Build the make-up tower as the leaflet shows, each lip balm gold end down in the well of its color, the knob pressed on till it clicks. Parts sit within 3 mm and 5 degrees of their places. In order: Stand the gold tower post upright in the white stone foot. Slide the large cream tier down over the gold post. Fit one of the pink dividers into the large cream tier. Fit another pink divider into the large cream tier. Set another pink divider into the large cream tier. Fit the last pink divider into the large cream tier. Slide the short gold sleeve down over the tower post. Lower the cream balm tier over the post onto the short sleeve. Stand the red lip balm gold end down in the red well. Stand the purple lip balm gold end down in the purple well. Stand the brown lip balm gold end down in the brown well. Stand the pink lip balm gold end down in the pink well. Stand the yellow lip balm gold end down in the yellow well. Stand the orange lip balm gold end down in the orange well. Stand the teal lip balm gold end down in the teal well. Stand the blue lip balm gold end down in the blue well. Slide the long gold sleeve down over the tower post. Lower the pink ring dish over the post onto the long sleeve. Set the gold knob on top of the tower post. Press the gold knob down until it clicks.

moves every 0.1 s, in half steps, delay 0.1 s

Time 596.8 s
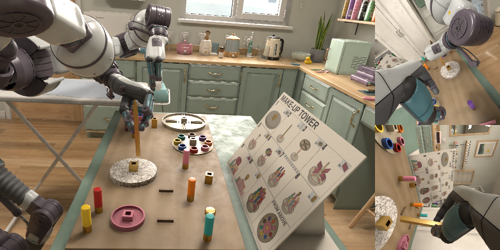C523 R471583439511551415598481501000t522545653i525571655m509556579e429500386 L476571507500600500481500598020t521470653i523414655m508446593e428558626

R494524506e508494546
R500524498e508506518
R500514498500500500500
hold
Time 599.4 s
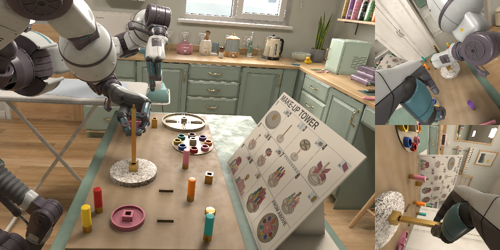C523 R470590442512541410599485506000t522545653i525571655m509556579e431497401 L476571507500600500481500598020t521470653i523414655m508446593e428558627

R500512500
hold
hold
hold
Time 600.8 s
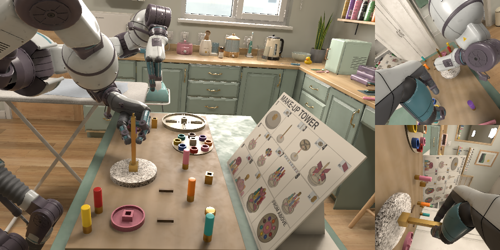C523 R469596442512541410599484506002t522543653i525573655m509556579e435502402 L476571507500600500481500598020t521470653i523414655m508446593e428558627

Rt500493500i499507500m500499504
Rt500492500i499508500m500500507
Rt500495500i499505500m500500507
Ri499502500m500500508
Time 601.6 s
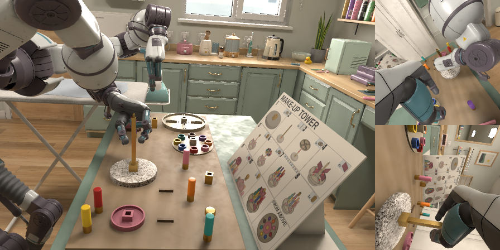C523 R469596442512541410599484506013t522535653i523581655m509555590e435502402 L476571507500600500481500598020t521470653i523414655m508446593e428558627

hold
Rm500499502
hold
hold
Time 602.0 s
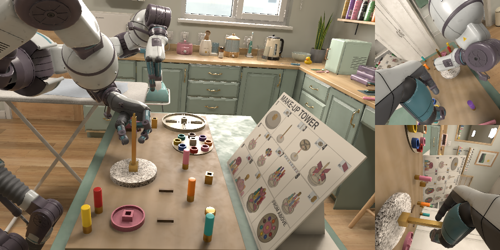C523 R469596442512541410599484506012t522535653i523581655m509554593e435502402 L476571507500600500481500598020t521470653i523414655m508446593e428558627

hold
hold
hold
hold
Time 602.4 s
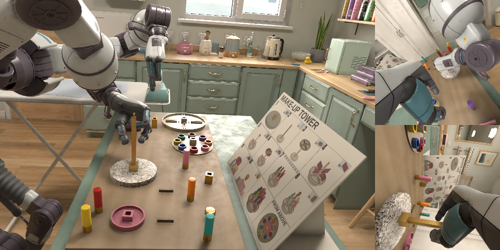C523 R469596442512541410599484506012t522535653i523581655m509554593e435502402 L476571507500600500481500598020t521470653i523414655m508446593e428558627

R498502522e504498526 L510508510496488502500
R496498544e506496550 L520518524494474504500
R494478552e498486546 L528528540490464508500
R494456548e486472534 L532534546486456508500
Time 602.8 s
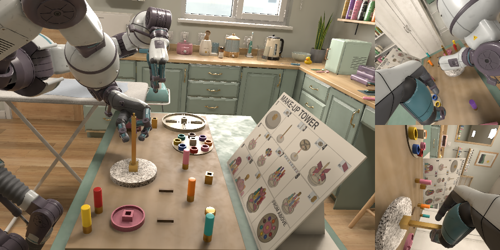C523 R469596447512541410599484506012t522535653i523581655m509554593e435501407 L478574510498600497469502595020t521470653i523414655m508446593e425559629

R494434540e474458522 L534536546484452510500
R494418534e464448508 L536538546486450510500
R492406516506494506500e452448470 L538540548486448510500
R490408496512488510500t500499500i500501500e443448424 L536538546486450508500
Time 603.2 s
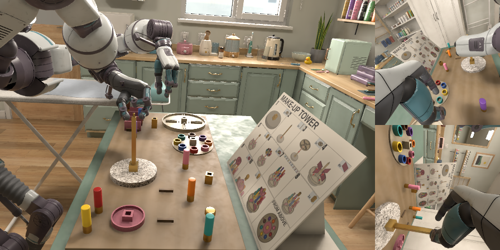C523 R467578456513543410599486507012t522535653i523581655m509554593e427490409 L487583521493598482432509573020t521470653i523414655m508446593e409562638

R488428464518482514500t499495500i499505500 L530534540488456508500
R488454438522478518500 L526530534490460506500
R491470424522476518500t500496500 L528528532490462506500
R493478422522476518500 L526528532490464506500
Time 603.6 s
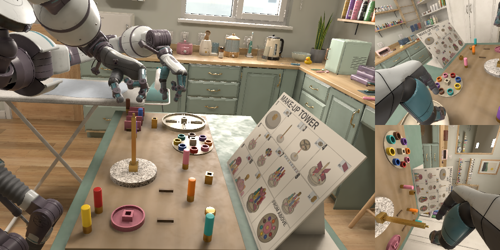C523 R465567448519555419598495520018t521531653i523585655m509554593e417486388 L493589528494596472415510551020t521470653i523414655m508446593e401563641

R493480424522476518500 L526528534490466506500
R491482424524476518500 L524528534490466506500
R491488424524476520500e405568353 L524526532490464506500
R493490422522476520500e401572369 L524526532492464508500
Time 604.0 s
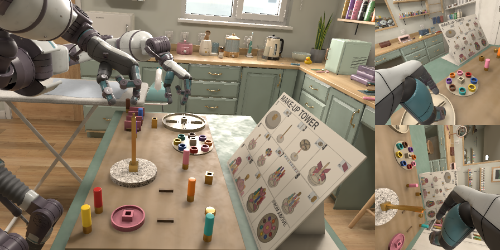C523 R463563430525572435592504540020t521530653i522586655m509554593e395499345 L499596536499592462403508522020t521470653i523414655m508446593e393564643

R493492420524476520500e399584381 L524528534492466508500
R493494418526474520500e405610385 L526530534490464506500
R493498412526472522500e417634397 L524530532490464506500
R495506402528470524500e417636415 L518532524494472506500
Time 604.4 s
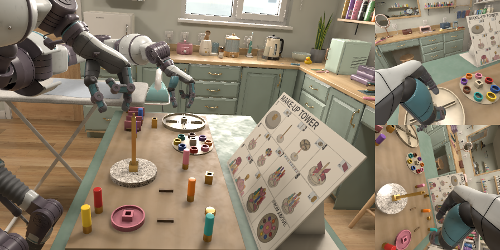C523 R462561413524586455581509559020t521530653i522586655m509554593e374522320 L505602544505589455400503495020t521470653i523414655m508446593e390564644

R495512394530470526500 L514536518496480504500
R493514390532468526500 L508524510498490502500
R493518392532466528500
R493522392532466528500e450554482
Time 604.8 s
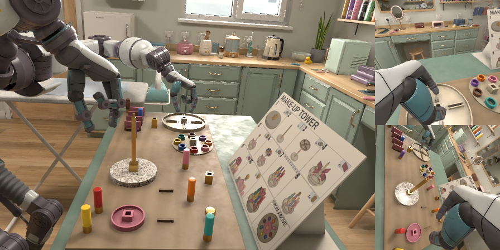C523 R460565390514597480562507578020t521530653i522586655m509554593e356543309 L506607546507588453401500486020t521470653i523414655m508446593e390565644

R497524396530468526500e466540488
R499528422522474520500e484524494
R498534452514484516500e500516498
R498524478506492510500
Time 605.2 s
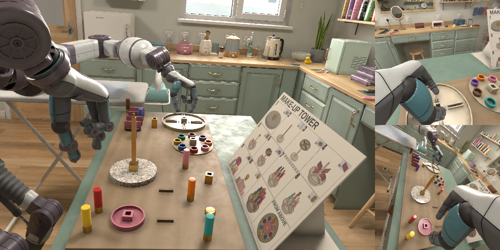C523 R458571373502600500545500589020t521530653i522586655m509554593e350550307 L507607546507588454401500486020t521470653i523414655m508446593e390565644

R500508494
hold
hold
L500520500500498500500
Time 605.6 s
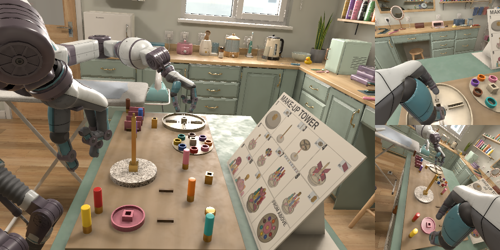C523 R458572372500600500544500590020t521530653i522586655m509554593e350551307 L507607546507588454401500486020t521470653i523414655m508446593e390565644

L500540500t500499500i500501500
L500546502t500495500i500504500
L500540502
L500524502i500504500
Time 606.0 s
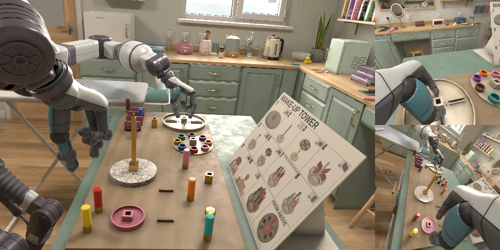C523 R458572373500600500544500590020t521530653i522586655m509554593e351551307 L507615546507588454401500486015t522467653i523417655m508446593e390565644

Lt500497500i500504500
Lt500497500i500504500
Li500499500
Lt500501500i500501500
Lt500496499i501506499m500500499
Lt500491498i501512497m500500496
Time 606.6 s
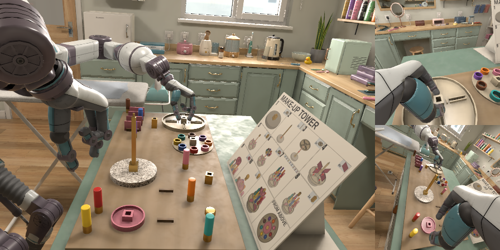C523 R458572372500600500544500590020t521530653i522586655m509554593e351551307 L507616546507588454401501486012t522464653i523419655m508446593e390565644

Lt501487497i502515496
Lm500500496
L500498500m500500496
L500484500m500500496
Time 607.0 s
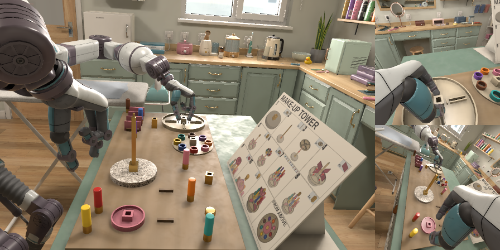C523 R458572372500600500544500590020t521530653i522586655m509554593e351551307 L507616546507588454401500486012t522465653i523420655m508446588e390565644

L500470500m500500496
L500464500m500500496
L500466500
L500478500m500500496
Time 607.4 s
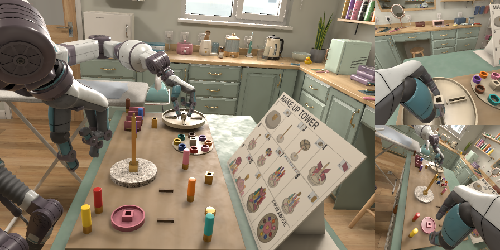C523 R458572372500600500544500590020t521530653i522586655m509554593e351551307 L507611546507588454401500485012t522465653i523420655m508446583e390565644

hold
hold
Lm500499498
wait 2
L494480480500508500500
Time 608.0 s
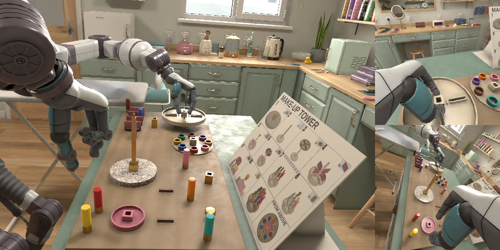C523 R458572372500600500544500590020t521530653i522586655m509554593e351551307 L507609546507588454401500486012t522465653i523420655m508445579e390565644

L488458458500518500500
L483438436500528500500
L477426422500534500500
L475420416500536500500
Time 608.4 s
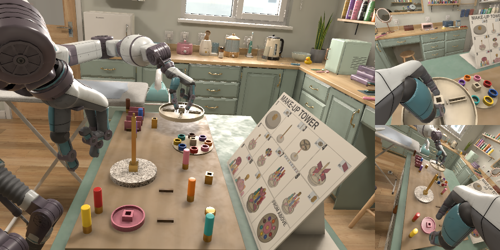C523 R458572373500600500544500590020t521530653i522586655m509554593e351551307 L503599536500588453400501501012t521465653i523420655m508445579e394565643

L475418414498536502500e568494475
L475418412498538502500e574488471
L475416412500538500500e580484465
L475420408500540500500e584482459
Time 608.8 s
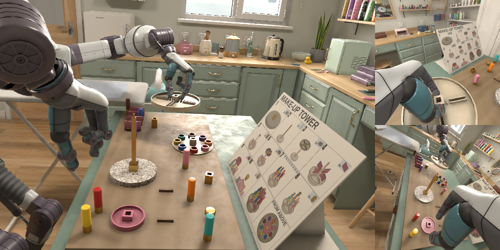C523 R458572373500600500544500590020t521530653i522586655m509554593e350550307 L497581517487588455404500529012t521465653i523420655m508445579e408563638

L475426406498540502500e586482453
L473434400498542502500e592480441
L469442396498544500500e595484433
L467454390498546500500e595482425
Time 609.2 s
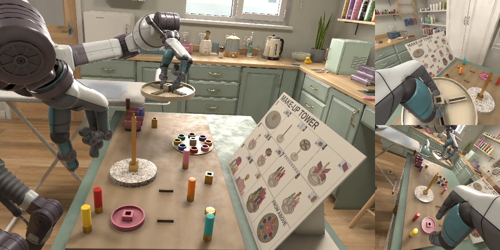C523 R458572373500600500544500590020t521530653i522586655m509554593e351550307 L490565493472588463420500560012t521465653i523420655m508445579e433558623

L467466388500546502500e595486417
L467476384500548502500e595490407
L465486382498550502500e591496399
L465494382498550500500e587500389
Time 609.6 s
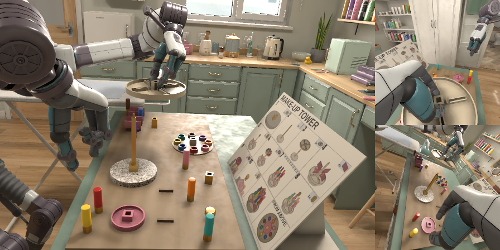C523 R458572372500600500544500590020t521530653i522586655m509554593e351551307 L481559468459588476448499585012t521465653i523420655m508445579e454556602

L465498382498548500500e581502381
L463500386500546502500e573500375
L467500396500542502500e561500378
L477512428498528500500
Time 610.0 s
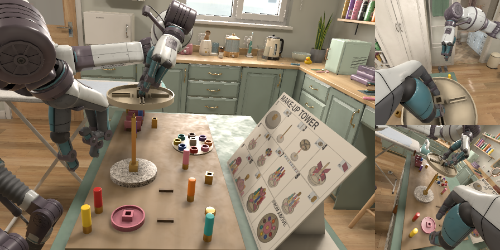C523 R458572372500600500544500590020t521530653i522586655m509554593e351550307 L474559444453588491480499598012t521465653i523420655m508445579e470555575

L488524464498514500500
L496522490498506500500
L498516500
L500508502
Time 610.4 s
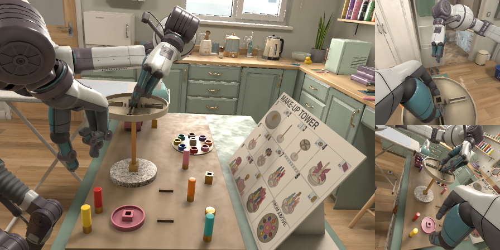C523 R458572373500600500544500590020t521530653i522586655m509554593e351551307 L472563439452588494488500599012t521465653i523420655m508445579e472558570

L500504500
hold
hold
hold
hold
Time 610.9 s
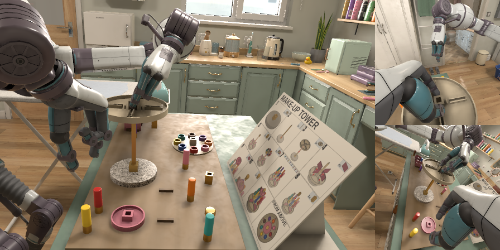C523 R458572372500600500544500590020t521530653i522586655m509554593e351551307 L472564439453588494488500599012t521465653i523420655m508445579e472559570

hold
L500498500
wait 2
L500504500
L500510500
L500516500
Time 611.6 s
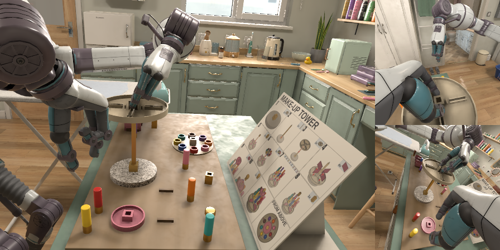C523 R458572372500600500544500590020t521530653i522586655m509554593e351551307 L472565439453588494487500599012t521465653i523420655m508445579e472560570

L500520500
L500520500
L502520500
L502512500
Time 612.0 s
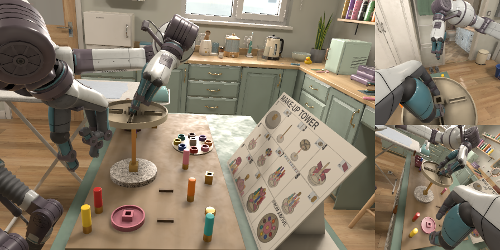C523 R458572372500600500544500590020t521530653i522586655m509554593e351551307 L472569439453588494488500599012t521465653i523420655m508445579e472562571

hold
hold
hold
hold
L500526500e498506506
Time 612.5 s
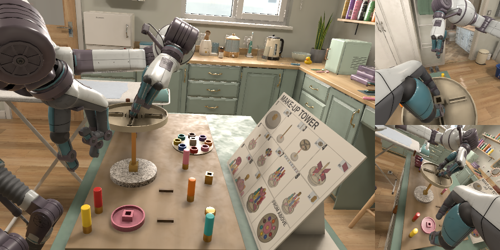C523 R458572372500600500544500590020t521530653i522586655m509554593e351551307 L472571439453588494487500599012t521465653i523420655m508445579e472563571

L500552500e496518512
L500570502e494532516
L500572502e494536514
L500578500e494538512
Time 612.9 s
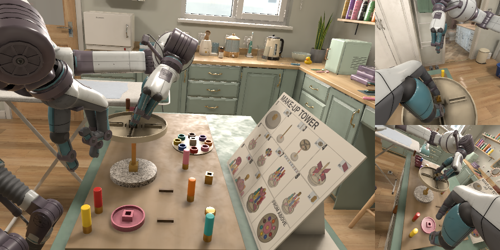C523 R458572372500600500544500590020t521530653i522586655m509554593e351551307 L472582439453588494487500599012t521465653i523420655m508445579e471569574

L500576500500498500500e494538510
L500574500e494536508
L500572500e494536508
L500558500t501491497i502509497m500500502e496526504
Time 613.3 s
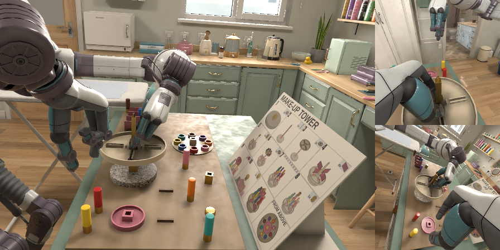C523 R458572372500600500544500590020t521530653i522586655m509554593e350551307 L472599439453588494487500599012t521465653i523420655m508445579e470577575

L500542500t500499499i500500499m500501509e496518504
L500522500500500500500t500505500i499494500m500500509
Lt500506500i499494500m500501511
Li499494501
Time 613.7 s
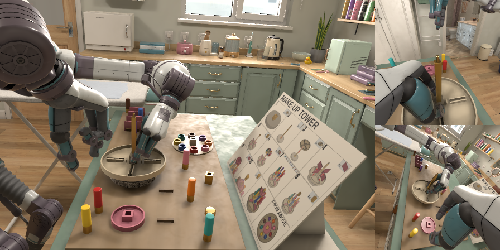C523 R458572373500600500544500590020t521530653i522586655m509554593e350550307 L473607439452588494487500599015t521467653i523417655m509445587e469580576

Li499497500
Lm500500502
Lt500501501
Li499497500
hold
Lt500502501
Li499497501
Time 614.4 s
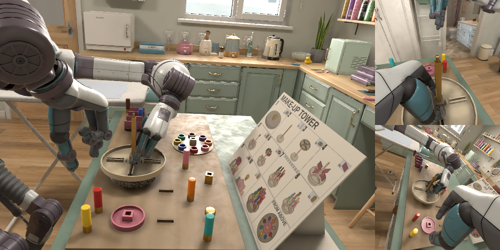C523 R458572373500600500544500590020t521530653i522586655m509554593e350550307 L473607439452588494487500599019t521469654i523415654m509446593e469579576

L502498500t500502500
L516486502t500503500
L534472506i499497501
L542462514500500498500t500500499i500500499
L538460528500500496500t500496500i500504500
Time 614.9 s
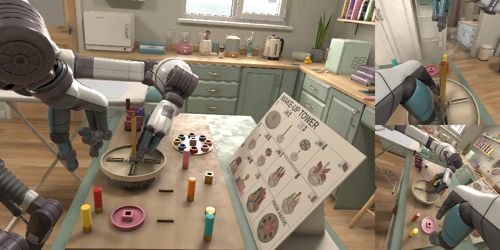C523 R458572372500600500544500590020t521530653i522586655m509554593e350550307 L477603440452588494487500599023t521472654i522411656m509446593e470577575

L510472564502498490500t500494500i501508500e478476554
L481488600502496482500i501505500e453476596
L467494618500496478500t500495500i501507500e435482616
L465494618500498478500t500495500e425486617
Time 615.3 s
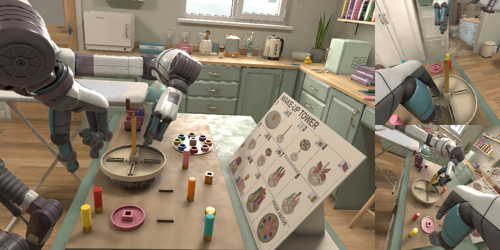C523 R458572372500600500544500590020t521530653i522586655m509554593e351551307 L479598453460591494485500599015t521467653i523418655m509446593e465574587

L467494616500498480500t500498499i500504499e417486611
L467496616502498480500t500493498i501508498m500500498e409486605
L467498616502498480500t500499500i500501500m500499500e399484603
L465496616500498480500
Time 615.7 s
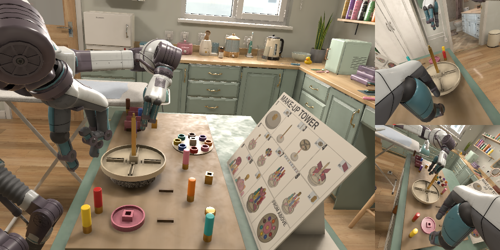C523 R458572372500600500544500590020t521530653i522586655m509554593e350550307 L471597482478597493483503598005t521461652i524425654m509446592e440570617

L465494618500498480500m500500501
L467498616502498480500i500498500
L469508608502496482500
L473518596502496484500
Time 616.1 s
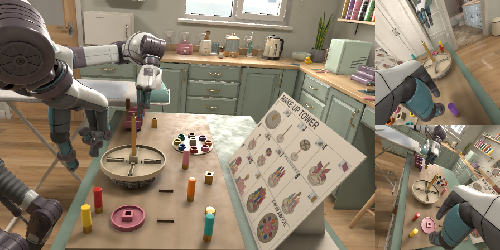C523 R458572373500600500544500590020t521530653i522586655m509554593e350550307 L465597504492599493481506598008t521462653i524423655m509446593e419567632

L482534562502498490500
L492546526
L500534506
hold
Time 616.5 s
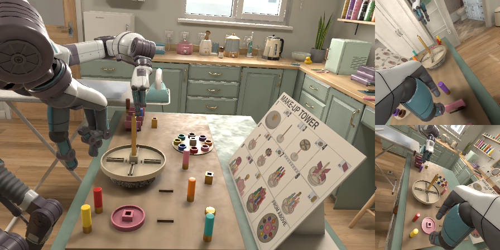C523 R458572373500600500544500590020t521530653i522586655m509554593e350550307 L461604518501600494480506598008t521462653i524422655m509446593e399565642

hold
L500498500500500498500
L500500500
hold
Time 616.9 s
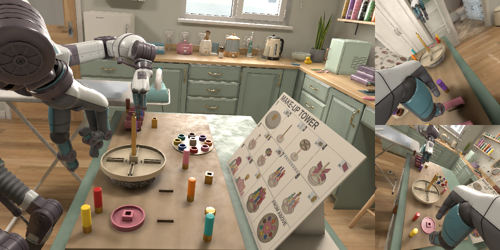C523 R458572372500600500544500590020t521530653i522586655m509554593e350550307 L462605518501600494480506598008t521462653i524422655m509446593e399565642

L500504498
L500520500
L502538500t500498500i500501500
L502544500500502500500t500494500i500505500
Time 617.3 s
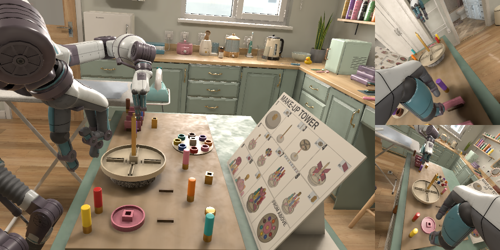C523 R458572372500600500544500590020t521530653i522586655m509554593e350550307 L462608518501600494480506598008t521462653i524422655m509446593e399565642

L502542500
L500526500t500495500i501505500
Lt500495500i501505500
Lt500495500i501505500
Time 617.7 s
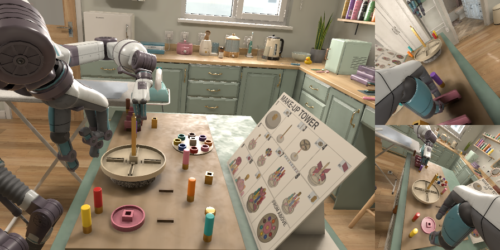C523 R458572373500600500544500590020t521530653i522586655m509554593e350550307 L462615518501600494481506598000t521457653i524427655m509446593e399566642

Lt500495500i500505500
Lt500495500i500505500
Lt500497499i500504499
Lt500493497i501507497m500500497
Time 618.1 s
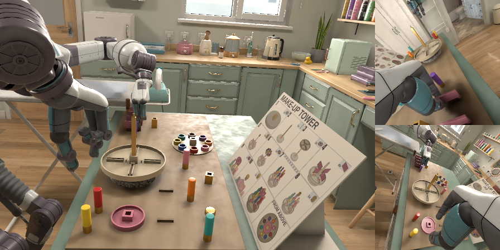C523 R458572372500600500544500590020t521530653i522586655m509554593e350550307 L462615518501600494481506598000t521453654i524431656m509446593e398566642

Lt501490496i502510496m500501496
hold
L500498500t501489497i502511497m500500496
L500484500m500500496
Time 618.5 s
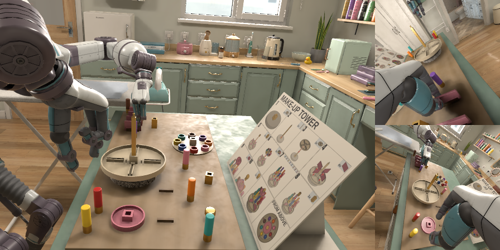C523 R458572372500600500544500590020t521530653i522586655m509554593e350550307 L462615518501600494481506598000t521452653i525432655m509446589e398566642

L502470500i502511496m500500496
L502466500m500500496
L500470500
L500482500m500500496
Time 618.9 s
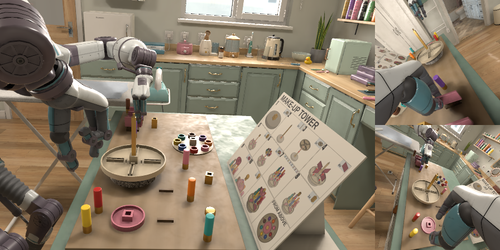C523 R458572372500600500544500590020t521530653i522586655m509554593e350550307 L462609518501600494481506598000t521452653i525432655m509446584e399565642

L500494500
Lm500499497
hold
hold
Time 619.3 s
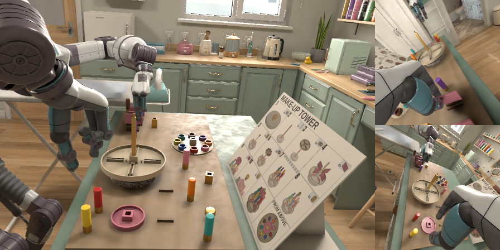C523 R458572372500600500544500590020t521530653i522586655m509554593e350550307 L462607518501600494481506598000t521452653i525432655m509445580e399565641

L500474498m500499499
L504446490
L512432466
L522434440500498500500e584502467
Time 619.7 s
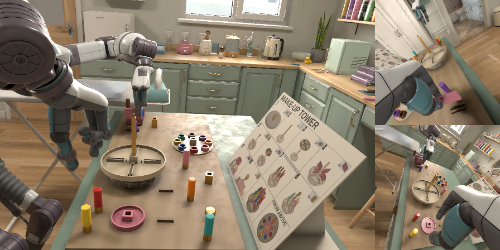C523 R458572373500600500544500590020t521530653i522586655m509554593e351550307 L463600517501600494481506598000t521452653i525432655m509444579e401565641

L533448416e608500449
L539464402500498500500e621502433
L541476394e621506425
L539480394500498500500e613500419
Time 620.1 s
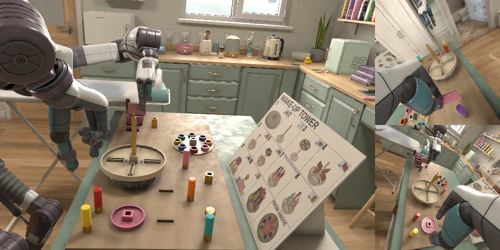C523 R458572372500600500544500590020t521530653i522586655m509554593e351550307 L470589498501600494480506598000t521452653i525432655m509444579e423566630

L539488392498496500500e603496413
L541494390e593496413
L541506392498498498500
L541512392498498498500
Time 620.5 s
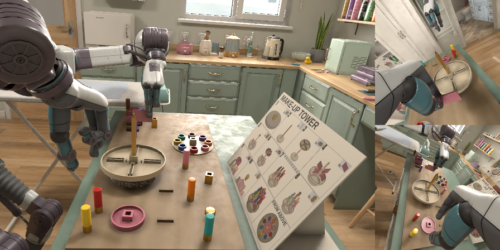C523 R458572372500600500544500590020t521530653i522586655m509554593e351550307 L480587471500600494478506597000t521452653i525432655m509444579e451566606

L539522394
L539526396498498498500e561508410
L537526402498496498500t502490496e551506418
L533526414e541508426
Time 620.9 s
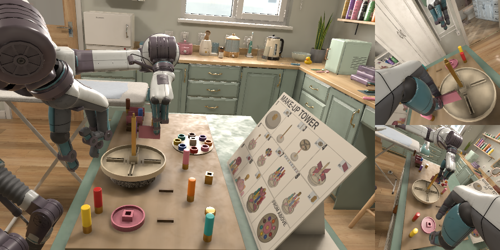C523 R458572372500600500544500590020t521530653i522586655m509554593e351551307 L488592449500600493476506597000t521451653i525432655m509444579e465567586

L522530444
L510532474
L504528494
L502520502
